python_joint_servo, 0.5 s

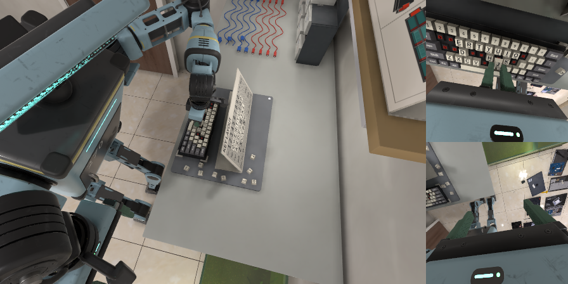R joints 19 136 37 119 141 -86 46, 344 -262 335, 0 0 -100, 0 -100 0, 110. L joints 125 52 -106 131 96 -81 77, 351 209 60, -13 0 -99, 0 -100 0, 15. Torso joints 413. Base. Camera 530 -233 770, -12 46 -88, 97 24 -1
right.servo_j([0.339, 2.378, 0.638, 2.085, 2.468, -1.493, 0.799])
right.gripper.move(0.110)
left.servo_j([2.188, 0.915, -1.859, 2.289, 1.670, -1.414, 1.344])
left.gripper.move(0.015)
torso.move(0.413)
base.move(0.000, 0.000, 0.000)

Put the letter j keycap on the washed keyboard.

left.servo_j([2.163, 0.910, -1.872, 2.284, 1.639, -1.399, 1.338])
left.gripper.move(0.025)
